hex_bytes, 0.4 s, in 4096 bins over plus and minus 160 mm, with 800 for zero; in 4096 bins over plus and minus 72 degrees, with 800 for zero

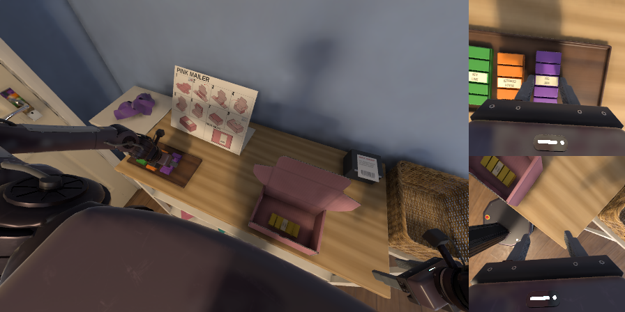R 392 526 16, -9 97 23, 94 1 33, 65. L -293 677 430, 14 94 31, 91 -1 -41, 47. Base. Camera 700, 0 82 57, 100 0 0

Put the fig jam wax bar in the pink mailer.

8047FC7FF8008008006798C691357A7EF800855A9B800800800
